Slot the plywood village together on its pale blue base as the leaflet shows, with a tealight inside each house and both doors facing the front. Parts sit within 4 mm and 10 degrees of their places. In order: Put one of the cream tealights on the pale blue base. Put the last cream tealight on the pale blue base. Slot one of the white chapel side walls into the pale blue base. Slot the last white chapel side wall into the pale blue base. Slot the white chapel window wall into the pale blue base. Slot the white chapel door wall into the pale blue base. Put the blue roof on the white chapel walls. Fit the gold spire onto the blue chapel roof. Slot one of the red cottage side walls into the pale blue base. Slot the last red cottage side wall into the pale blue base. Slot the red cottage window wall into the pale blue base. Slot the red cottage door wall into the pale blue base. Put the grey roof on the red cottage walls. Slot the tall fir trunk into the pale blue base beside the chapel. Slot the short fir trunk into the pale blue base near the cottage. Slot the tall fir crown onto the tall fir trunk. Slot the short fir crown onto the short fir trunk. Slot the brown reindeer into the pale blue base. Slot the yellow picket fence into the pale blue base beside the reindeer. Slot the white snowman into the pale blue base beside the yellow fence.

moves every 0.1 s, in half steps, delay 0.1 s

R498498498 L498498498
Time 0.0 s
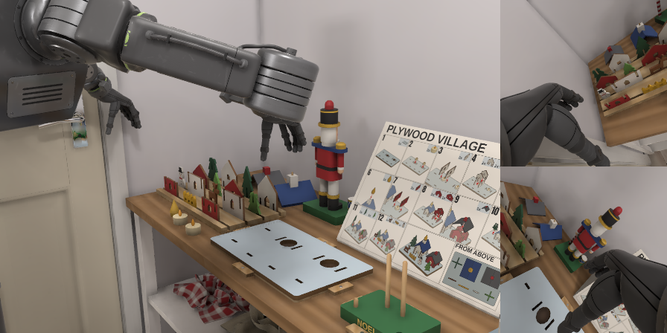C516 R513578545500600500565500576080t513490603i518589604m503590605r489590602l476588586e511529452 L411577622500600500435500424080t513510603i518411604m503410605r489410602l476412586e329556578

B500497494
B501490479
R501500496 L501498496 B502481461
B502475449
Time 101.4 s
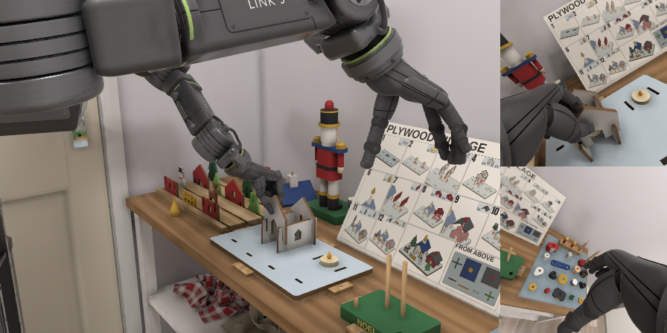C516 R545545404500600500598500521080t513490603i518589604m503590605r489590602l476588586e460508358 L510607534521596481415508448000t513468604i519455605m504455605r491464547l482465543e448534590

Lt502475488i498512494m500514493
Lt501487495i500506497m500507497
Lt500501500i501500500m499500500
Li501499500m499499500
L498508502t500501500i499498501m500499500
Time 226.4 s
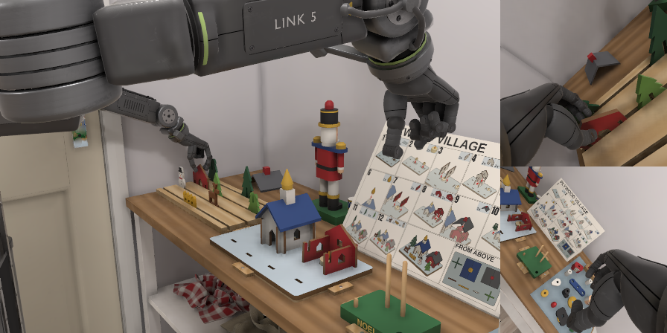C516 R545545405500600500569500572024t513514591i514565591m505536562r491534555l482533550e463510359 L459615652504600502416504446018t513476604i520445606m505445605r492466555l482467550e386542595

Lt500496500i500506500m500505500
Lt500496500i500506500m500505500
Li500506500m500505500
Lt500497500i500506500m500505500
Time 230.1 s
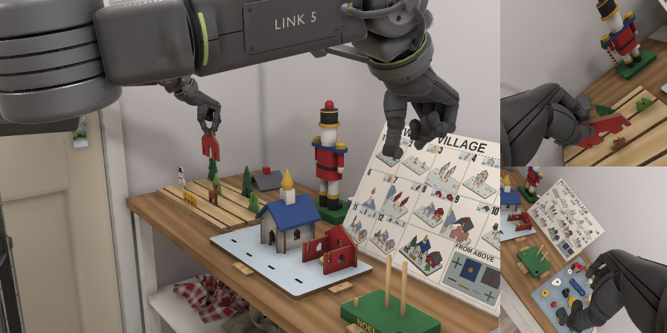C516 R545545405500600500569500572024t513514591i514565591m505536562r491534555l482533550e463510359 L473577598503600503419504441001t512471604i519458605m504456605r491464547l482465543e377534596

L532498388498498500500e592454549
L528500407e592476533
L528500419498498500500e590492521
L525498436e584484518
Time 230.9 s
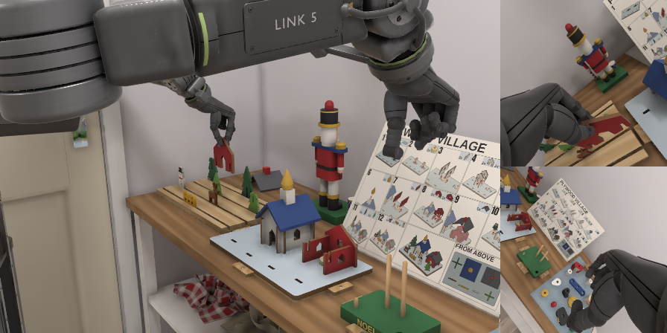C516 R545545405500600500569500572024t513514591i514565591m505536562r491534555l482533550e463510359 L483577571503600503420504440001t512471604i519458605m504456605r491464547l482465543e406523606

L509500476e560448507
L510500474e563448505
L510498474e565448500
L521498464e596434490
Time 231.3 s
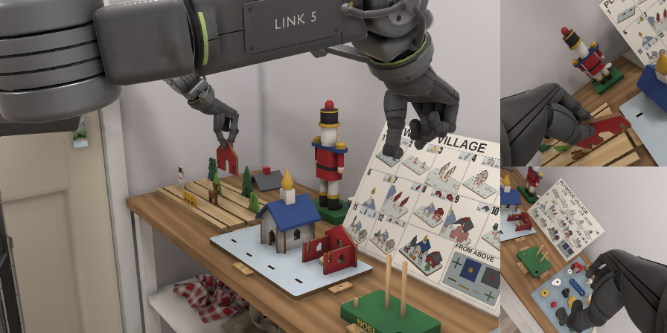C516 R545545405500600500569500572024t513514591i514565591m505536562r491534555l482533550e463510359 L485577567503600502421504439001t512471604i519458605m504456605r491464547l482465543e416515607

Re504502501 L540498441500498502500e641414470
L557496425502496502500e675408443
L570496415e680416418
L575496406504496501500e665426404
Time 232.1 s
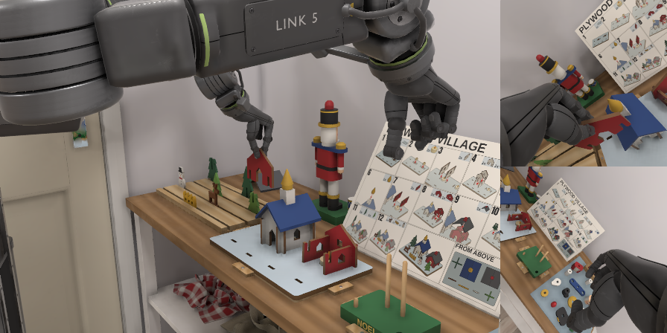C516 R545545404500600500569500572024t513514591i514565591m505536562r491534555l482533550e462510359 L507577539502600503423504436001t512470604i519458605m504456605r491464547l482465543e465491581

L576502401e575486381
L571510408500498498500e561510396
L562522418e549530412
L552534431498498498500e540544427
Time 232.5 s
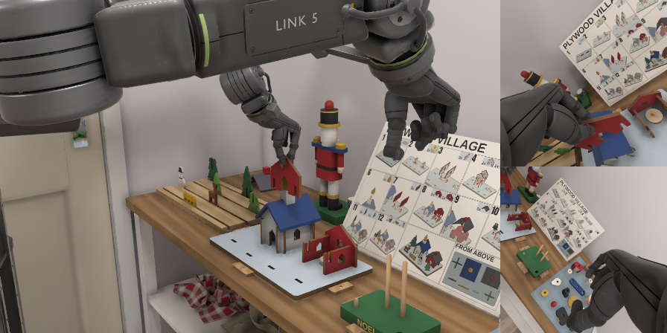C516 R545545404500600500569500572024t513514591i514565591m505536562r491534555l482533550e462510359 L519578525502600504424504435001t512470604i519458606m504456605r491464547l482465543e475489566

L542544443e533548434
L534550456e525558450
L527554466500500500500e518562461
L522554472
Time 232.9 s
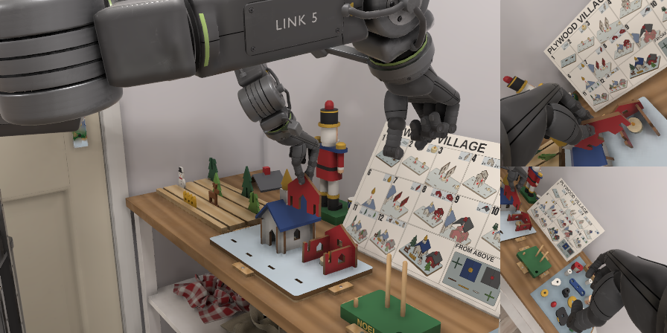C516 R545545404500600500569500572024t513514591i514565591m505536562r491534555l482533550e462510359 L527586515502600503424503435001t512470604i519458606m504456605r491464547l482465543e481497555

L518554475
L517554477500500498500
L517552477
L513544482
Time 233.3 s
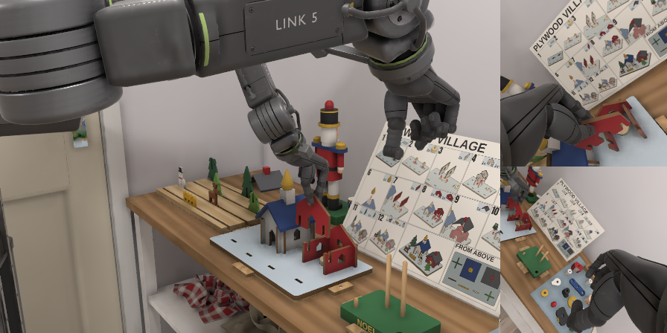C516 R545545404500600500569500572024t513514591i514565591m505536562r491534555l482533550e462509359 L530595511502600503425503434001t512470604i519458606m504456605r491464547l482465543e483506549

hold
L501512496
hold
hold
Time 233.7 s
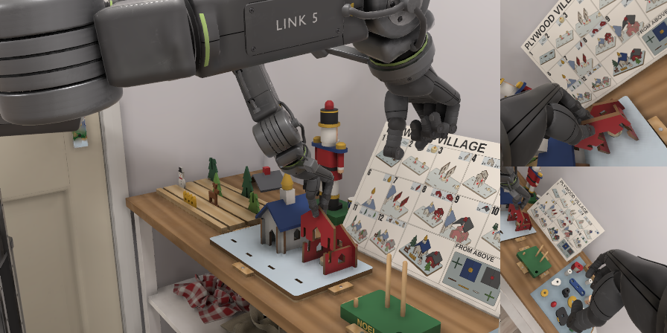C516 R545545404500600500569500572024t513514591i514565591m505536562r491534555l482533550e462509359 L532600509502600503425504435001t512470604i519458606m504456605r491464547l482465543e483511546

Lt504479492i499507497m500507497
hold
hold
L496498503
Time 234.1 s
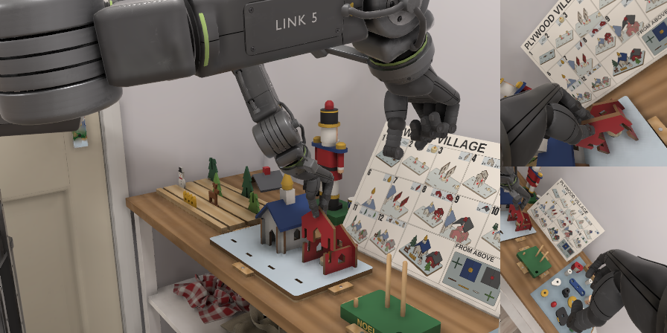C516 R545545404500600500569500572024t513514591i514565591m505536562r491534555l482533550e462509359 L532600509502600503425504435001t512470604i520458605m505456606r491464547l482465543e483512546

L497498505
hold
hold
hold
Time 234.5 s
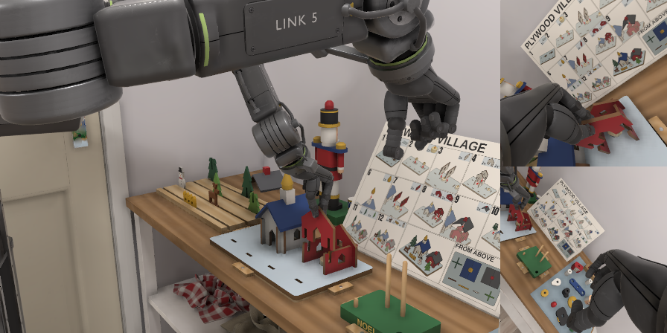C516 R545545404500600500569500572024t513514591i514565591m505536562r491534555l482533550e462509359 L532600509502600503425504435001t512470604i520458605m505456606r491464547l482465543e483511546

L498502500504502499500
L498508498506506499500
L498512498506506499500
L498514498
L498516500502502500500
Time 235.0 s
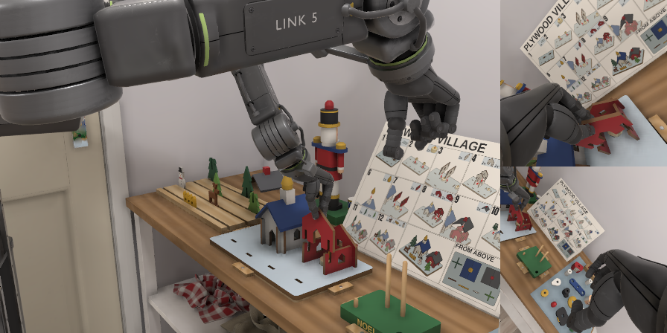C516 R545545404500600500569500572024t513514591i514565591m505536562r491534555l482533550e462509359 L532601509502600506423505436001t512470604i520458605m505456606r491464547l482465543e484512545

L498514500e502508486
L498510502
hold
hold
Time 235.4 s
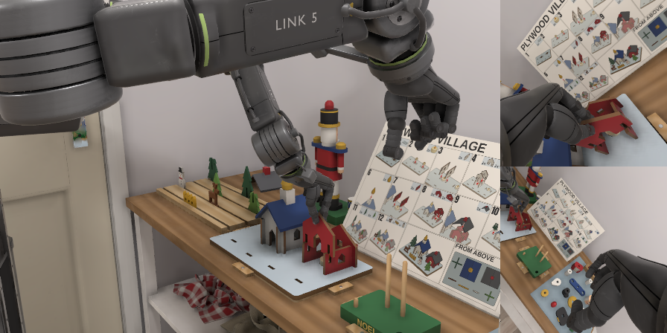C516 R545545404500600500569500572024t513514591i514565591m505536562r491534555l482533550e462510359 L532603509502600507423506437001t512470604i520458605m505456606r491464547l482465543e484513543

hold
L498508502
L498514500t505479491m500508495
L498520500
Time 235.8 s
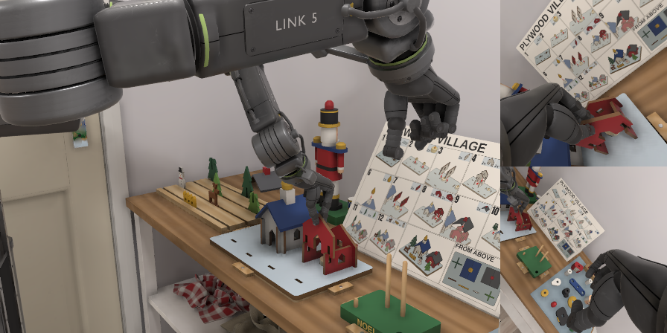C516 R545545404500600500569500572024t513514591i514565591m505536562r491534555l482533550e462510359 L532604509502600507423506437001t512470604i520458605m505456605r491464547l482465543e484514543

L496522501e496528499
L496518503
hold
hold
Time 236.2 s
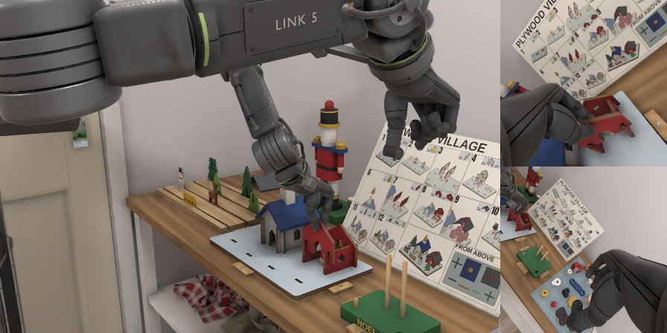C516 R545545404500600500569500572024t513514591i514565591m505536562r491534555l482533550e462509359 L532607509502600507423506437001t513470604i520458606m506456605r491464547l482465543e483517543

hold
hold
Lt505475489i497509496m498510495
Lt506469483i496513494m498513493
L498502502t507468482
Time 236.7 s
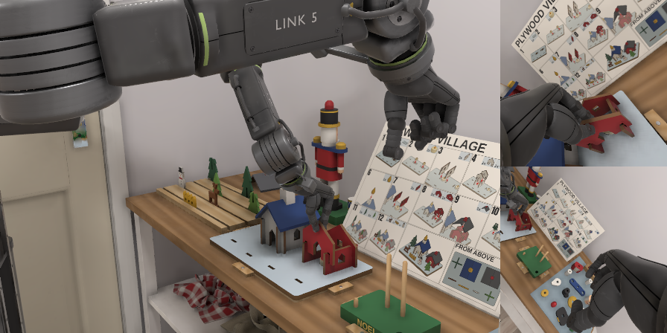C516 R545545404500600500569500572024t513514591i514565591m505536562r491534555l482533550e462509359 L532607509502600506422506437000t512470604i519458605m504456605r491464547l482465543e483518543

L498506502t507467482
L496508503m499514492
L496510503
hold
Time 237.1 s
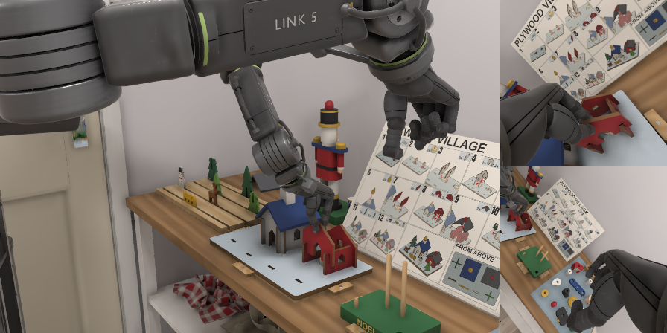C516 R545545404500600500569500572024t513514591i514565591m505536562r491534555l482533550e462509359 L532608509503600506423506437000t512469604i519458605m505456605r491464547l482465543e483518543

L498506502500500502500
L498506502
hold
L496506503500500500500
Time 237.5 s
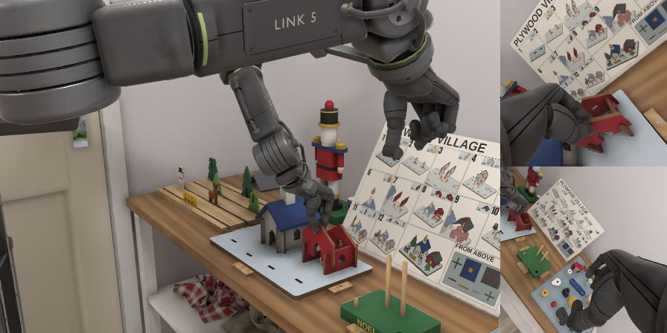C516 R545545404500600500569500572024t513514591i514565591m505536562r491534555l482533550e462509359 L532608509502600507422506437000t512469604i518458605m504456605r491464547l482465543e483518542

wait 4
L498506500
L500508500
hold
L498506500
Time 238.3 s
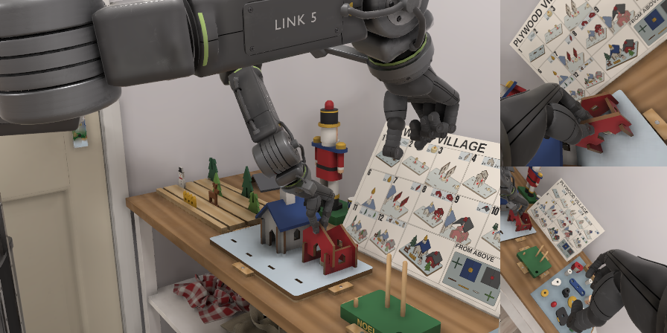C516 R545545404500600500569500572024t513514591i514565591m505536562r491534555l482533550e463509359 L532609508502600507422506437000t512469604i518458605m504456605r491464547l482465543e483519542

L494502503
L493502507
L493504507
hold
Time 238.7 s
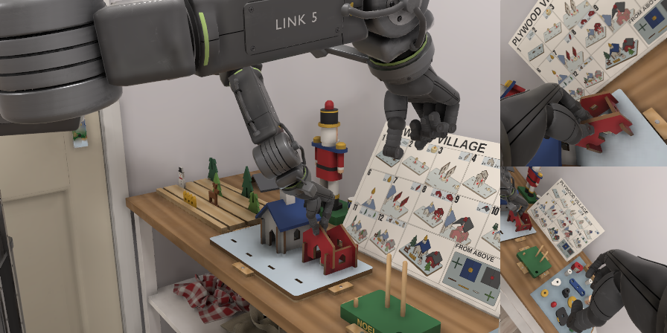C516 R545545404500600500569500572024t513514591i514565591m505536562r491534555l482533550e462509359 L532609509502600507422506437000t512469604i518458605m504456605r491464547l482465543e483519543

L496502503
L500500500
hold
hold
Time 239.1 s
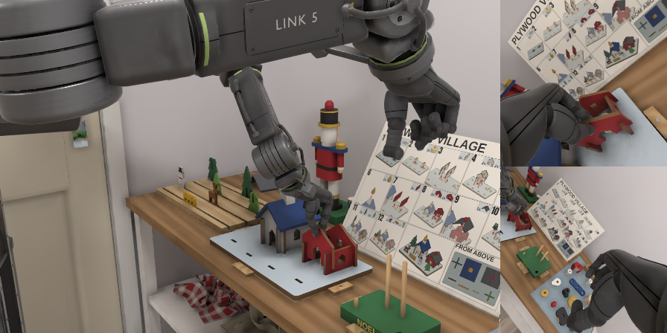C516 R545545404500600500569500572024t513514591i514565591m505536562r491534555l482533550e462509359 L532610509502600507422506437000t512469604i518458605m504456605r491464547l482465543e483520542

hold
L498510498
L497518496e497526492
L498524498e493534497
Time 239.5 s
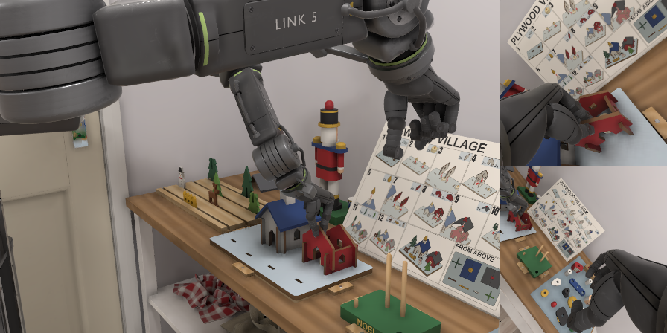C516 R545545404500600500569500572024t513514591i514565591m505536562r491534555l482533550e462509359 L532611509502600507422506437000t512469604i518458605m504456605r491464547l482465543e483521542

L498524500e493534497
Le495524497
hold
hold
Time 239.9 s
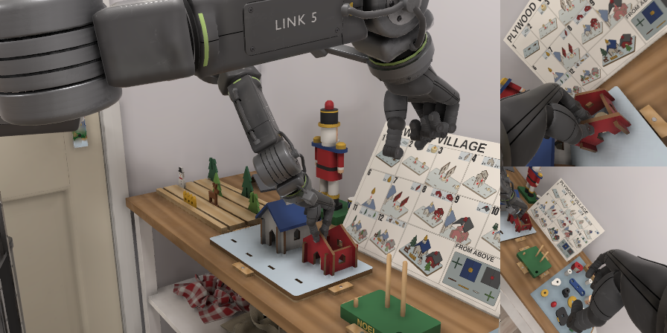C516 R545545404500600500569500572024t513514591i514565591m505536562r491534555l482533550e462510359 L532613508502600507422506437000t512469604i518458605m504456605r491464547l482465543e482524542

hold
L496506503t506475488i499509496m500511494
L496504503t502491497i500503499m500504498
L498500502t500501500i500499500m500499500
L498496500t500502500m500499500
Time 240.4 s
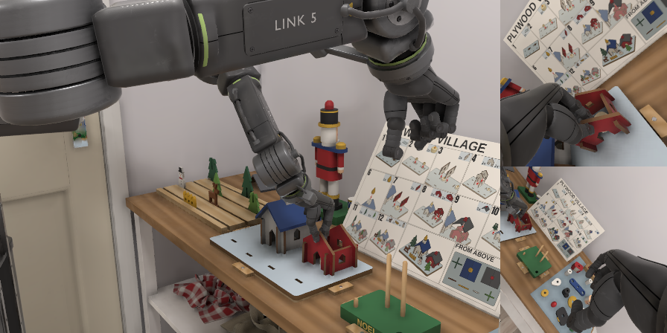C516 R545545404500600500569500572024t513514591i514565591m505536562r491534555l482533550e463510359 L532613508502600507422506437001t512470604i520457606m505455605r491464547l482465543e482524542

L498482500t500502500i499499500m500498500
L496466501t500502500i499498501m500498500
L496452501t500505500i498494500m500495500r500500501l500500501
L496448503t501507500i500486500m500491500r500502503l500500502
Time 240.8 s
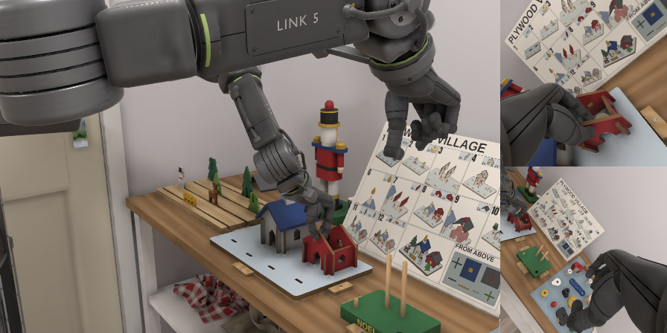C516 R545545404500600500569500572024t513514591i514565591m505536562r491534555l482533550e462510359 L532611508502600507422506437006t512473604i519455606m505453605r491464547l482465543e482523543

L498462502t501505500r500501505l500501503
L498478502t501501500i502494499m501495500r500501503l501502505
Lr500500502l500501503
Lr500500502
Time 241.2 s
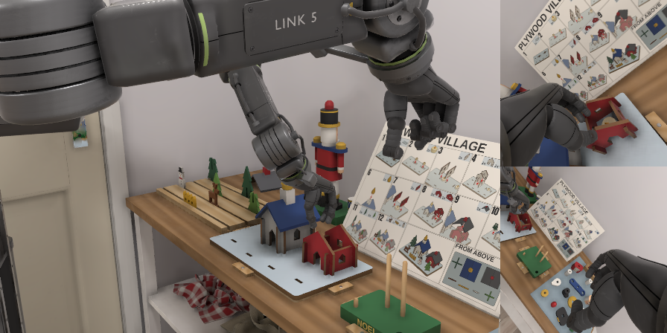C516 R545545404500600500569500572024t513514591i514565591m505536562r491534555l482533550e462510359 L532604508502600507422506437021t512478604i519443606m505445605r491466551l482467547e483518546

Ll500500501
hold
L498484510r500500502l501500501
L494456527500502500500l501500501
L493426546502502502500e495436549
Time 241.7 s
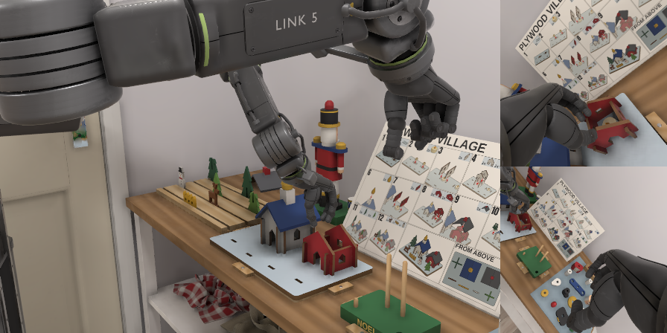C516 R545545404500600500569500572024t513514591i514565591m505536562r491534555l482533550e462510359 L532604509502600507422506437020t513477604i520444605m505444605r491466553l482467549e483518546

L490404564r500500501e490420566
Re502498502 L486402583502504502500l500501501e479406572
L483414602503504504500e471406577
L481434616505506505500e462418581
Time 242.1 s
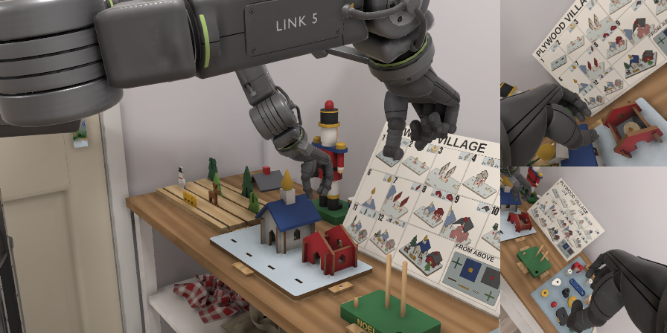C516 R545545404500600500569500572024t513514591i514565591m505536562r491534555l482533550e462510359 L531590518502600508421506438020t513477604i520444605m505444605r491466555l482467549e481506556

L477462629505506505500e450454595
L478482637505506505500e442474598
L477494641505506505500
L477498641505506505500e431502593
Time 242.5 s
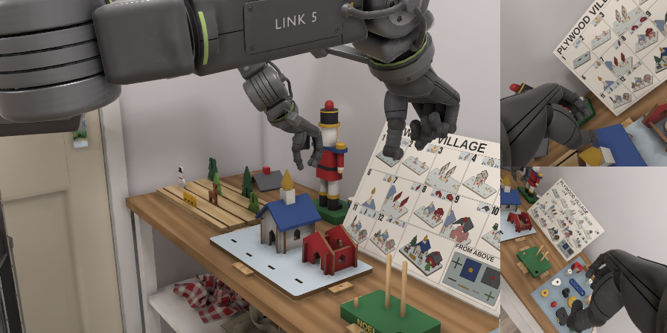C516 R545545404500600500569500572024t513514591i514565591m505536562r491534555l482533550e462509359 L528582541499599510419505442020t513477604i520444605m505444605r491466555l482468550e470495575

L477498639505506505500e418522599
L477498639505506503500e408542599
L477500641505506503500e401548592
L477500641505506503500e403544578
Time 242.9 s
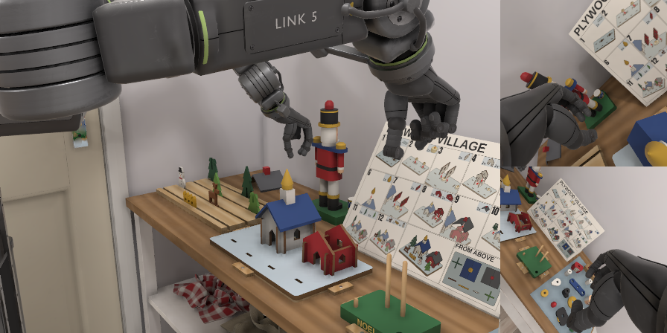C516 R545545404500600500569500572024t513514591i514565591m505536562r491534555l482533550e462509359 L524582561497599512417504445020t513477604i520444605m505444605r491466555l482468550e460498588

L477500643505506503500e408534562
L477500641505508503500
L477500641505506503500
L479498639505506503500
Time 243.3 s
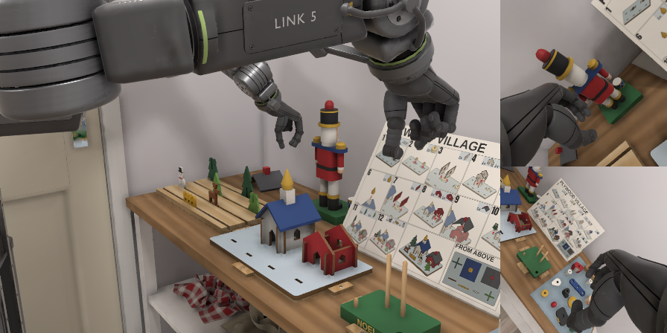C516 R545545405500600500569500572024t513514591i514565591m505536562r491534555l482533550e462509359 L520582587495599515414503449020t513477604i520444605m505444605r491466555l482468550e440504601

L479498639505506503500
L479498639507508503500
L477498639507506503500
L477498639505506503500
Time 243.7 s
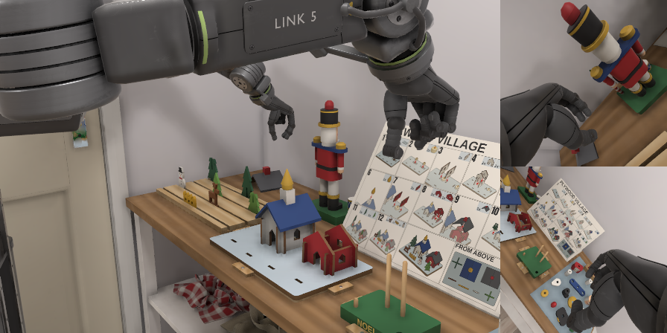C516 R545545405500600500569500572024t513514591i514565591m505536562r491534555l482533550e462509359 L517582608493598517413502452020t513477604i520444605m505444605r491466555l482468550e433505604

L477498639505506503500
L477498639505506503500
L479498639507506503500
L480502635507506503500
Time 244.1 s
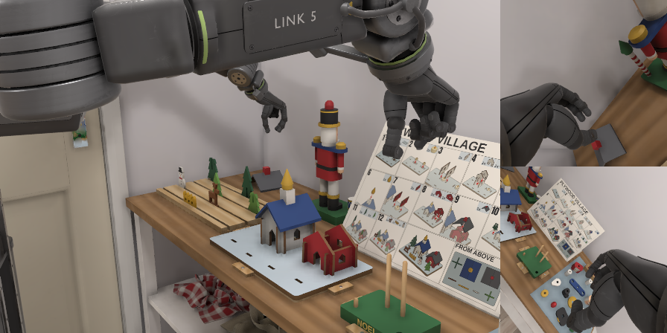C516 R545545405500600500569500572024t513514591i514565591m505536562r491534555l482533550e462509359 L513582631491598519411501455020t513477604i520444605m505444605r491466555l482468550e429506605

L481512626507506503500
L482526608505506503500
L486540583
L492540554504504501500
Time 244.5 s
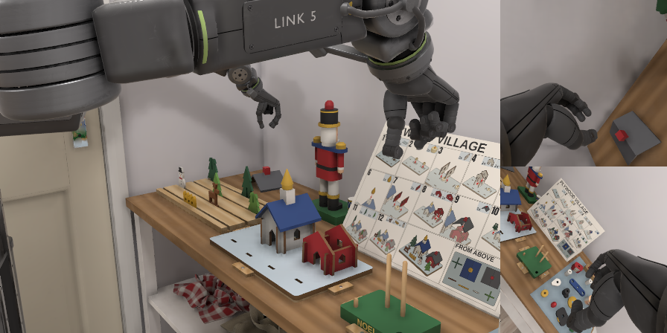C516 R545545405500600500569500572024t513514591i514565591m505536562r491534555l482533550e462509359 L510584653490597522409500458020t513477604i520444605m505444605r491466555l482468550e432510604

L494528527
hold
hold
L497500496
